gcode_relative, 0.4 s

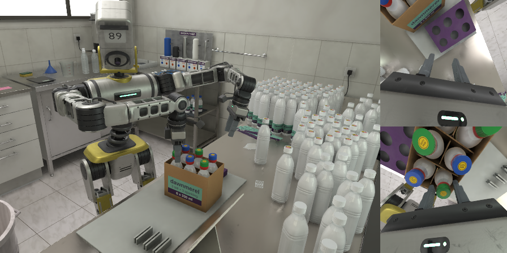R 375 57 180, 0 1 -100, 87 -49 0, 44. L 387 319 221, -13 -22 -97, -87 50 0, 44. Base. Camera 1136 -494 687, -72 58 -38, 62 79 3

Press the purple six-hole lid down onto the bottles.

T1 G91 G1 X-12.5 Y7.2 Z46.3 A0.9 B-0.7 C-0.1 S44.4
